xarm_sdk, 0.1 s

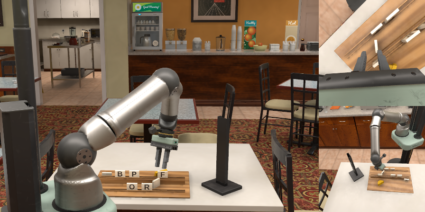R 481 300 106, -25 -13 -96, -41 91 -2, 27. Base. Camera -280 -1152 729, 45 87 -22, 89 -46 -1
arm.set_servo_cartesian([480.6, 300.4, 105.9, -179.0, -16.5, -156.1])
arm.set_gripper_position(207)
base.move(0.0, 0.0, 0.0)

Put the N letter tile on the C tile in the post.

arm.set_servo_cartesian([467.4, 307.0, 78.6, -179.7, -19.1, -154.7])
